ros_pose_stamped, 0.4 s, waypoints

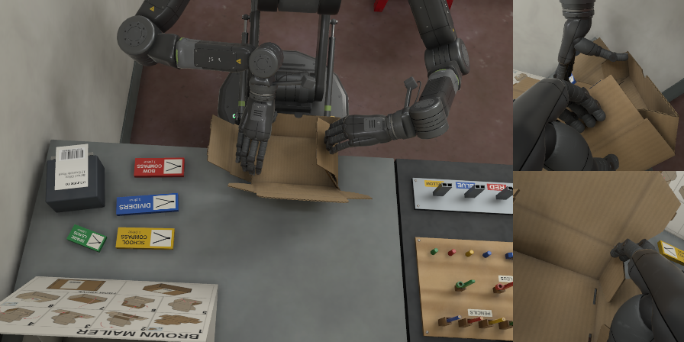R 489 -78 816, 4 11 -99, 97 -24 1, 96, tips 15 -36 107, 21 130 107, 5 134 106, -12 130 104, -30 123 86. L 483 106 846, 0 -31 -95, 1 95 -31, 42, tips 15 -19 124, 22 -75 125, 4 -76 125, -13 -76 122, -27 -78 109. Base. Camera 1062 -107 1920, -41 1 -91, -4 100 3
right_pose: {position: {x: 0.4887, y: -0.0783, z: 0.8162}, orientation: {x: -0.784, y: -0.617, z: -0.050, w: 0.032}}
right_gripper: {position: 0.0960}
right_thumb: {thumb_x: 0.0154, thumb_y: -0.0361, thumb_z: 0.1065}
right_index: {index_x: 0.0208, index_y: 0.1296, index_z: 0.1067}
right_middle: {middle_x: 0.0045, middle_y: 0.1338, middle_z: 0.1060}
right_ring: {ring_x: -0.0124, ring_y: 0.1304, ring_z: 0.1043}
right_little: {little_x: -0.0303, little_y: 0.1232, little_z: 0.0857}
left_pose: {position: {x: 0.4827, y: 0.1057, z: 0.8457}, orientation: {x: -0.007, y: -0.988, z: 0.157, w: 0.001}}
left_gripper: {position: 0.0415}
left_thumb: {thumb_x: 0.0150, thumb_y: -0.0187, thumb_z: 0.1244}
left_index: {index_x: 0.0216, index_y: -0.0750, index_z: 0.1248}
left_middle: {middle_x: 0.0044, middle_y: -0.0756, middle_z: 0.1252}
left_ring: {ring_x: -0.0125, ring_y: -0.0758, ring_z: 0.1217}
left_little: {little_x: -0.0272, little_y: -0.0782, little_z: 0.1095}
base: {forward: 0.0000, left: 0.0000, turn_left: 0.000}

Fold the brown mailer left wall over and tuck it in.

right_pose: {position: {x: 0.4593, y: -0.0763, z: 0.8051}, orientation: {x: -0.784, y: -0.618, z: -0.055, w: 0.027}}
right_thumb: {thumb_x: 0.0151, thumb_y: -0.0366, thumb_z: 0.1060}
right_index: {index_x: 0.0207, index_y: 0.1297, index_z: 0.1072}
right_middle: {middle_x: 0.0033, middle_y: 0.1285, middle_z: 0.1092}
right_ring: {ring_x: -0.0123, ring_y: 0.1306, ring_z: 0.1042}
right_little: {little_x: -0.0309, little_y: 0.1249, little_z: 0.0833}
left_pose: {position: {x: 0.4826, y: 0.1056, z: 0.8449}, orientation: {x: -0.007, y: -0.988, z: 0.156, w: 0.001}}
left_gripper: {position: 0.0423}
left_thumb: {thumb_x: 0.0151, thumb_y: -0.0185, thumb_z: 0.1244}
left_index: {index_x: 0.0206, index_y: -0.0760, index_z: 0.1258}
left_middle: {middle_x: 0.0044, middle_y: -0.0761, middle_z: 0.1259}
left_ring: {ring_x: -0.0124, ring_y: -0.0757, ring_z: 0.1217}
left_little: {little_x: -0.0272, little_y: -0.0784, little_z: 0.1095}
base: {forward: 0.0000, left: 0.0001, turn_left: 0.000}
